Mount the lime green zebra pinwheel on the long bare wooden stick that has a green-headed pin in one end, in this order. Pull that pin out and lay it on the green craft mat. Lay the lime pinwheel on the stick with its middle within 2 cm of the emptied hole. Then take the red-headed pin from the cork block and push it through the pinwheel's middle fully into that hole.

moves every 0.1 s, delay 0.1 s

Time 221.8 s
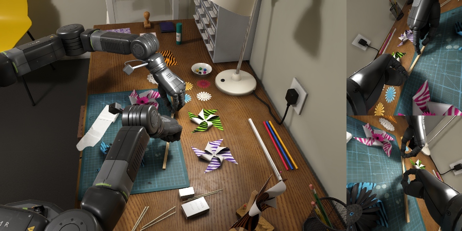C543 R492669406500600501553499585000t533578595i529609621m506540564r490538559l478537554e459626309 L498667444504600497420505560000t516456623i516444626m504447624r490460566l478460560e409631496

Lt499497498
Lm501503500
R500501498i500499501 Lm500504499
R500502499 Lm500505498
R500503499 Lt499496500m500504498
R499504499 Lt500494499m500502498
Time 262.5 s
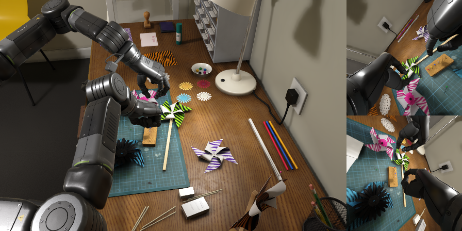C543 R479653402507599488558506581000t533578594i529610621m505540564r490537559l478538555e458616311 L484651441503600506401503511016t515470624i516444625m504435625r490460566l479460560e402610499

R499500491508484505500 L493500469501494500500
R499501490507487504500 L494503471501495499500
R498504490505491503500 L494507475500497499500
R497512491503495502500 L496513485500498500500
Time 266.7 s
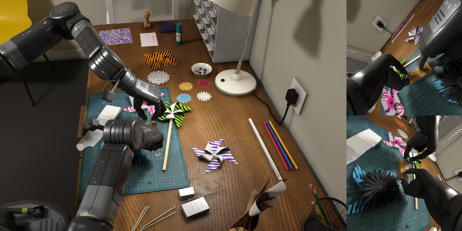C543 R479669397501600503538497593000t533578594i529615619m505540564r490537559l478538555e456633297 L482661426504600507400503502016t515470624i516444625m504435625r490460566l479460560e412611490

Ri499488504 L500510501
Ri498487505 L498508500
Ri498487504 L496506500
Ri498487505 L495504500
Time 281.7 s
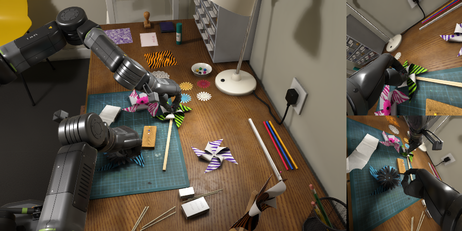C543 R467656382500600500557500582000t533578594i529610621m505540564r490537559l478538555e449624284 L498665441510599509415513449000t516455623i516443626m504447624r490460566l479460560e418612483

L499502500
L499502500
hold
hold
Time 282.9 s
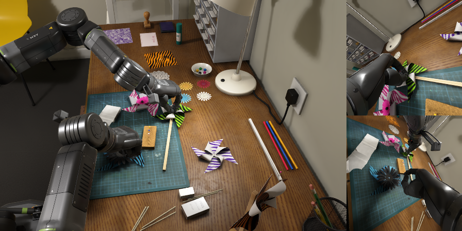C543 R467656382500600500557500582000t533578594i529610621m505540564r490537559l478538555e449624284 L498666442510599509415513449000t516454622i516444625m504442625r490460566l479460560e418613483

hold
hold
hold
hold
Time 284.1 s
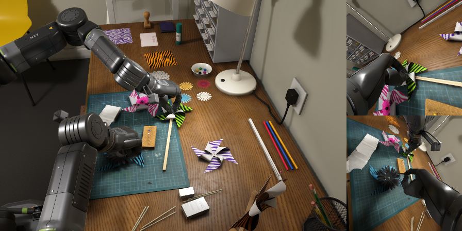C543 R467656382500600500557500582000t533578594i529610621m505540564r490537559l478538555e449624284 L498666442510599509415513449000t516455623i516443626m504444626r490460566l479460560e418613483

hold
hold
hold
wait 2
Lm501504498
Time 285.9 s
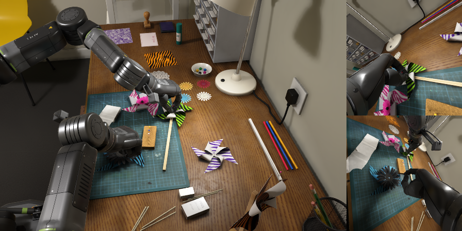C543 R467656382500600500557500582000t533578594i529610621m505540564r490537559l478538555e449623284 L498665442510599509415513449000t516455623i516443626m504446624r490460566l479460560e418612483

L499493500
L500493500
hold
hold
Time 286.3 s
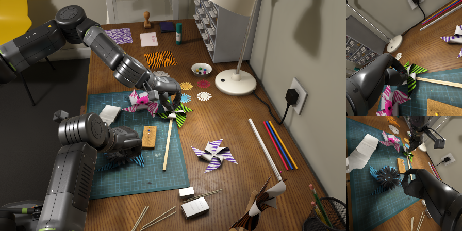C543 R467656382500600500557500582000t533578594i529610621m505540564r490537559l478538555e449623284 L498663441510599509415513449000t516455623i516443626m504446624r490460566l479460560e418610483

hold
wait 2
Lt500503501
hold
hold
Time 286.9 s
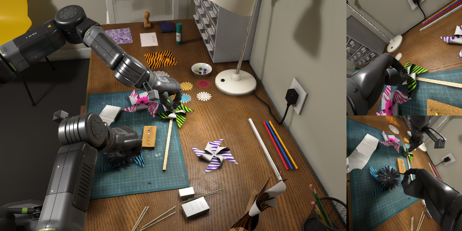C543 R467656382500600500557500582000t533578594i529610621m505540564r490537559l478538555e449623284 L498663441510599509415513449000t516457623i516443626m504446624r490460566l479460560e418610483

hold
hold
hold
hold
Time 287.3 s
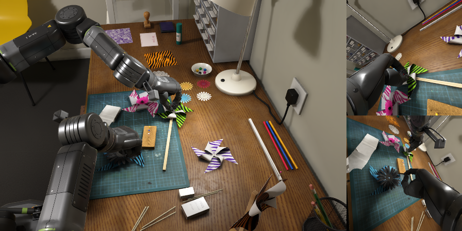C543 R467656382500600500557500582000t533578594i529610621m505540564r490537559l478538555e449623284 L498663441510599509415513449000t516458624i516444625m504447624r490460566l479460560e418610483

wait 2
L499497501
L500496501
L501496502
L503498502
L503500502
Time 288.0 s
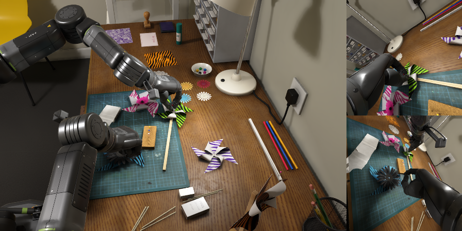C543 R467656382500600500557500582000t533578594i529610621m505540564r490537559l478538555e449623284 L499662442510599509415513449000t516458624i516444625m504447624r490460566l479460560e418610483

L503500501
hold
hold
hold
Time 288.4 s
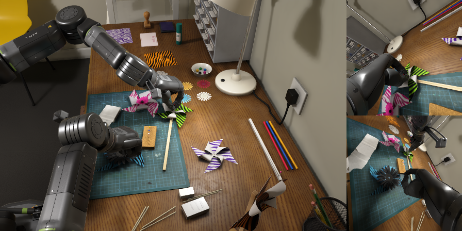C543 R467656382500600500557500582000t533578594i529610621m505540564r490537559l478538555e449623284 L500662442510599509415513449000t516458624i516444625m504447624r490460566l479460560e418611483

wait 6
L499499500
L499500499
L500501499
L500501499
hold
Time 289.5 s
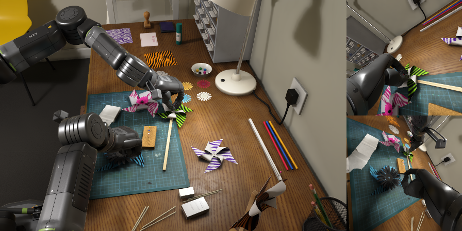C543 R467656382500600500557500582000t533578594i529610621m505540564r490537559l478538555e449623284 L500663442510599509415513449000t516458624i516444625m504447624r490460566l479460560e418611482

hold
L499499500
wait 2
L499500500
L500501500
hold
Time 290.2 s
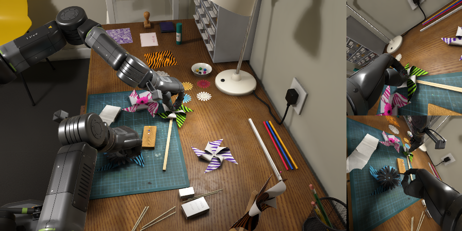C543 R467656382500600500557500582000t533578594i529610621m505540564r490537559l478538555e449623284 L500663442510599509415513449000t516458624i516444625m504447624r490460566l479460560e418611482

hold
hold
L498499499
hold
hold
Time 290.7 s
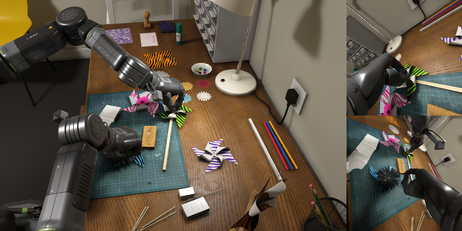C543 R467656382500600500557500582000t533578594i529610621m505540564r490537559l478538555e449623284 L501664442510599509415513449000t516458624i516444625m504447624r490460566l479460560e419611482

hold
L499500500
L499501500
L499502501
hold
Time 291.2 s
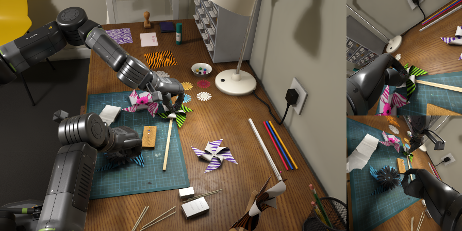C543 R467656382500600500557500582000t533578594i529610621m505540564r490537559l478538555e449623284 L501664442510599509415513449000t516458624i516444625m504447624r490460566l479460560e419612482

L499500501
hold
hold
L498499499
L497499499
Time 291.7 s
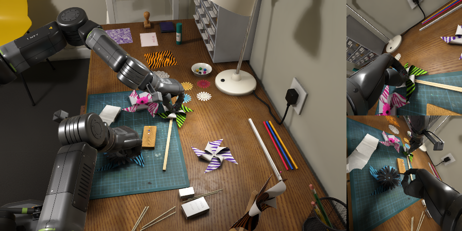C543 R467656382500600500557500582000t533578594i529610621m505540564r490537559l478538555e449623284 L501665442510599509415513449000t516458624i516444625m504447624r490460566l479460560e419612482

L497499499
L497499499
L497499499
L497498499
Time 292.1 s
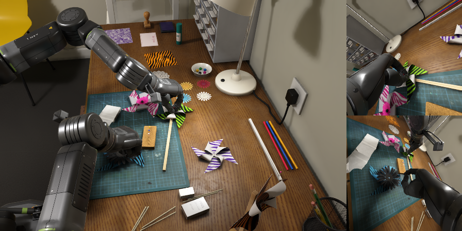C543 R467656382500600500557500582000t533578594i529610621m505540564r490537559l478538555e449623284 L500665441510599509415513449000t516458624i516444625m504447624r490460566l479460560e419612482

hold
hold
hold
hold
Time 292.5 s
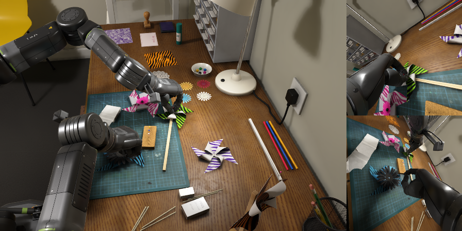C543 R467656382500600500557500582000t533578594i529610621m505540564r490537559l478538555e449623284 L499665441510599509415513449000t516458624i516444625m504447624r490460566l479460560e419612482

hold
L498499500
L497499500
hold
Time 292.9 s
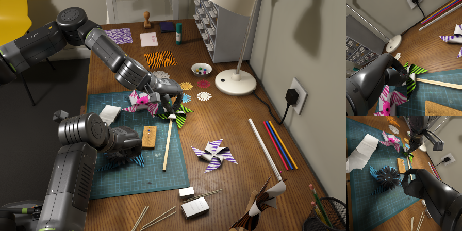C543 R467656382500600500557500582000t533578594i529610621m505540564r490537559l478538555e449623284 L499665441510599509415513449000t516458624i516444625m504447624r490460566l479460560e419612482

L497499501
L497499501
L497499501
hold
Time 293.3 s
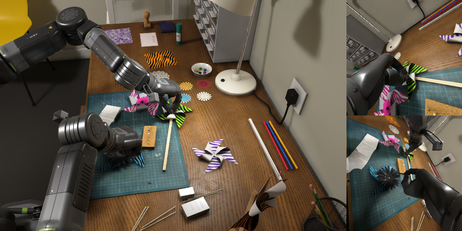C543 R467656382500600500557500582000t533578594i529610621m505540564r490537559l478538555e449623284 L498665441510599509415513449000t516458624i516444625m504447624r490460566l479460560e418612483

hold
hold
hold
hold
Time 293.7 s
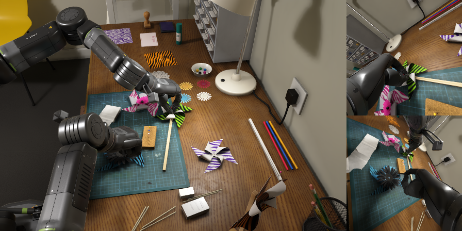C543 R467656382500600500557500582000t533578594i529610621m505540564r490537559l478538555e449623284 L498665441510599509415513449000t516458624i516444625m504447624r490460566l479460560e418612483

hold
hold
hold
hold
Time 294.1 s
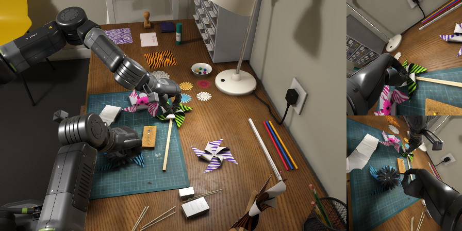C543 R467656382500600500557500582000t533578594i529610621m505540564r490537559l478538555e449623284 L498665441510599509415513449000t516458624i516444625m504447624r490460566l479460560e418612483

hold
L498499500
hold
L498498500
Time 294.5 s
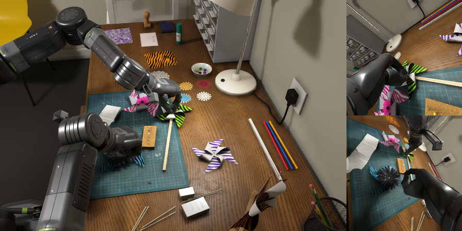C543 R467656382500600500557500582000t533578594i529610621m505540564r490537559l478538555e449623284 L498665441510599509415513449000t516458624i516444625m504447624r490460566l479460560e418612483

L498498500
hold
hold
hold
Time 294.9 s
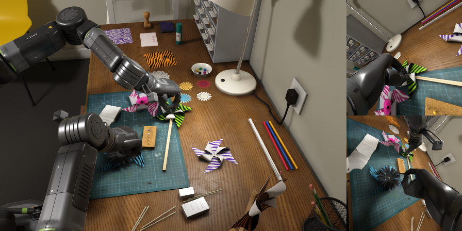C543 R467656382500600500557500582000t533578594i529610621m505540564r490537559l478538555e449623284 L498665441510599509415513449000t516458624i516444625m504447624r490460566l479460560e418612483

hold
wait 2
L498499500
hold
L498499500
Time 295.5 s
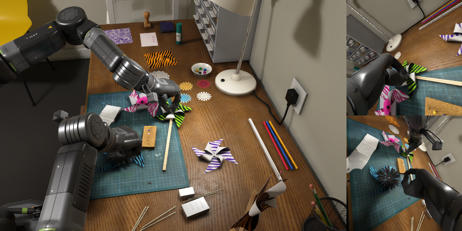C543 R467656382500600500557500582000t533578594i529610621m505540564r490537559l478538555e449623284 L498665441510599509415513449000t516458624i516444625m504447624r490460566l479460560e418612483

hold
hold
hold
hold
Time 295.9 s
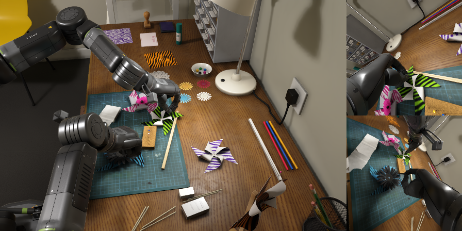C543 R467656382500600500557500582000t533578594i529610621m505540564r490537559l478538555e449623284 L497665441510599509415513449000t516458624i516444625m504447624r490460566l479460560e418612483

hold
hold
hold
hold
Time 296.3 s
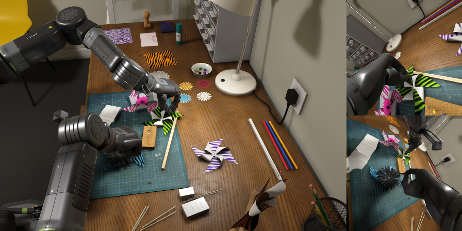C543 R467656382500600500557500582000t533578594i529610621m505540564r490537559l478538555e449623284 L497665441510599509415513449000t516458624i516444625m504447624r490460566l479460560e418612483

hold
hold
hold
hold
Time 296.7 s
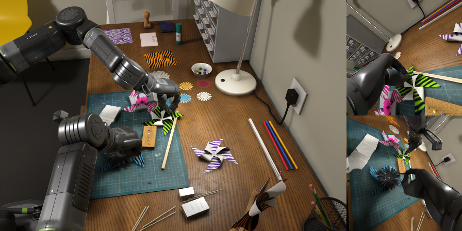C543 R467656382500600500557500582000t533578594i529610621m505540564r490537559l478538555e449623284 L497665441510599509415513449000t516458624i516444625m504447624r490460566l479460560e418612483

hold
hold
hold
hold
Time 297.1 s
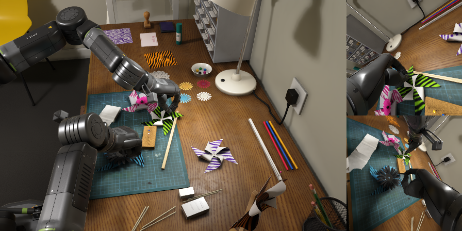C543 R467656382500600500557500582000t533578594i529610621m505540564r490537559l478538555e449623284 L497665441510599509415513449000t516458624i516444625m504447624r490460566l479460560e418612483

hold
hold
R500498495500501500500 L499496500
R502496488500502500500 L499493500
R505493477500504500500 L499489500e499494499
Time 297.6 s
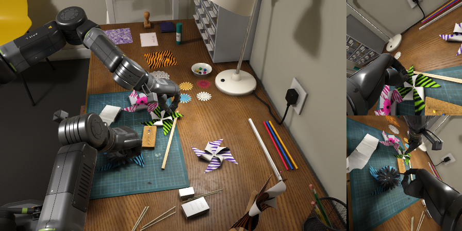C543 R467656381500600500557500582000t533578594i529610621m505540564r490537559l478538555e449623284 L497665441510599509415513449000t516458624i516444625m504447624r490460566l479460560e418612483

R507491471500504500500 L499487500e499492498
R506492474500504500500 L499487500
R504494482500503500500 L499491500
R501496491 L499495500
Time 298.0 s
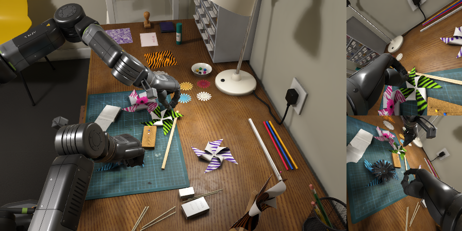C543 R470654372500600500562500579000t533578594i529610621m505540564r490537559l478538555e443623276 L497660441510599509415513450000t516458624i516444625m504447624r490460566l479460560e417609483

L499497501
hold
R499499501
hold
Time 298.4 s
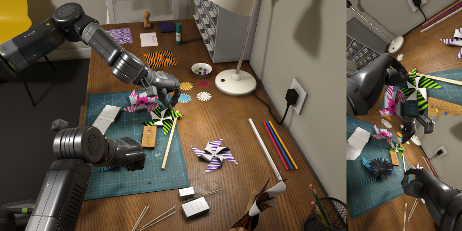C543 R470653369500600500563500578000t533578594i529610621m505540564r490537559l478538555e442623274 L497659441510599509415513449000t516458624i516444625m504447624r490460566l479460560e417608483

hold
L498495500500499500500t499507501i499497500m501510488
R499499500 L497492499500497500500t499512501i498492500m502513461
R500498498 L496492498499492499500t499516501i498485501m500506455
R500498497500501499500 L496496498498486499500t500517500i497475503m500502466
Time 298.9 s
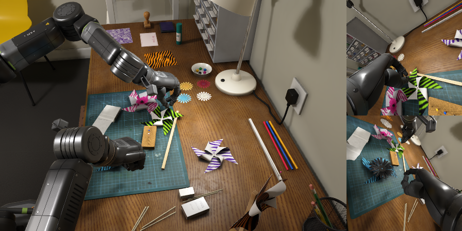C543 R470653369500600500563500578000t533578594i529610621m505540564r490537559l478538555e442623275 L497658441510599509416513447000t515467625i516444624m505459598r490460566l479460560e417608483

R500498496 L495498497498482499500t500518500i499480501m501497488
R500498496500501500500 L494499496498480499500t500518500i500481500m501500496
R501498494500501500500 L493499496498480499500t500518500i500482500e509497483
R501498493 L493498497497481499500i500488499m500501498
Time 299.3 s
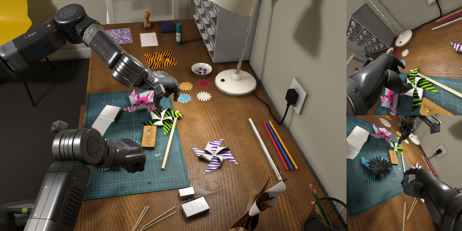C543 R471653367500600500564500577000t533578594i529610621m505540564r490537559l478538555e441624273 L495657439509599508432512428038t515489625i515417626m506456576r490460566l479460560e420607478

R501497492500501500500 L493498497498481499500
R501497493500502500500 L494498497498481499500
R501498492 L494499497498481499500t500501500e507497483
R501498493 L494498497497480499500e505491482
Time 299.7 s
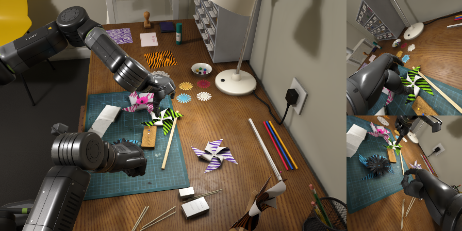C543 R472652364500600500565500576000t533578594i529610621m505540564r490537559l478538555e439624271 L493657438509599507453511412051t515498625i515408625m506456574r490460566l479460560e423607472

R501498494500501500500 L493497497498480498500e503486481
R501498495 L493498497498481499500e504490481
R500498496 L494499498498481499500e505495482
R500498497499501500500 L496500499498482499500e505497483
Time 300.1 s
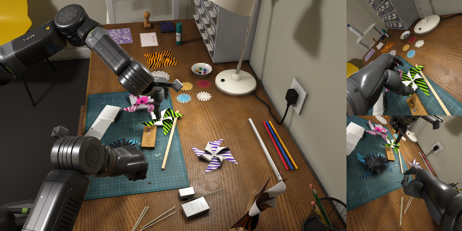C543 R473652362500600500566500575000t533578594i529610621m505540564r490537559l478538555e438624270 L491657436509599506478508403051t515499625i515408625m506456574r490460566l479460560e425603465

L496504499498488499500e503498489
L497506499e501499495
R499498500 L497505500e501498496
Le501502499
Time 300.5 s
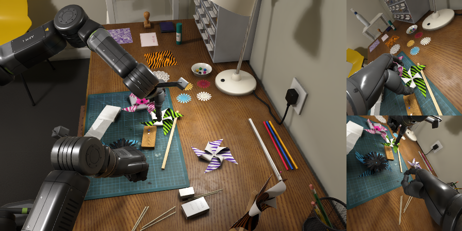C543 R473652361500600500567500574000t533578594i529610621m505540564r490537559l478538555e437624269 L490658436509599506492506401051t515499625i515408625m506456574r490460566l479460560e426601461

hold
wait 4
R498498501
hold
hold
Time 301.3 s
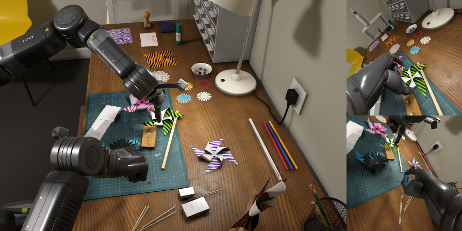C543 R473652361500600500567500574000t533578594i529610621m505540564r490537559l478538555e437624269 L490659436509599506492506401051t515499625i515408625m506456574r490460566l479460560e426601461

R499499501
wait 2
L499504501
L499509501
L498514501
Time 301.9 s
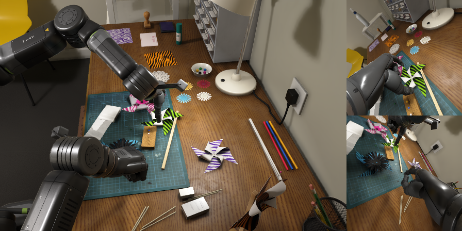C543 R473652361500600500567500575000t533578594i529610621m505540564r490537559l478538555e437624269 L490660436509599506492506401051t515499625i515408625m506456574r490460566l479460560e426601461

L498514501
L499512501
L499510501
L499509501
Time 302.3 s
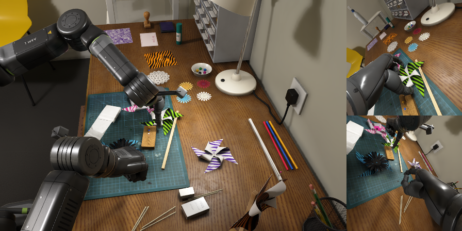C543 R473652361500600500567500575000t533578594i529610621m505540564r490537559l478538555e437624269 L490666436509599506492506401051t515499625i515408625m506456574r490460566l479460560e427605462

L499508501
L499505501
hold
hold
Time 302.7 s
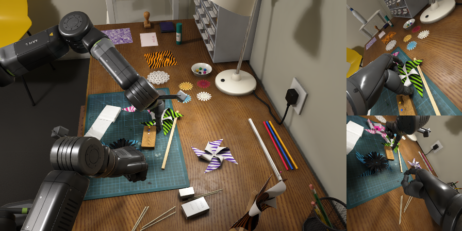C543 R473652361500600500567500575000t533578594i529610621m505540564r490537559l478538555e437624269 L490669436509599506492506401051t515499625i515408625m506456574r490460566l479460560e428606462

hold
Lt500496499i500506500
Lt500491499
Lt500496500i500506500
Lt500495500i500504500
Lt500496500i500506500l500500499
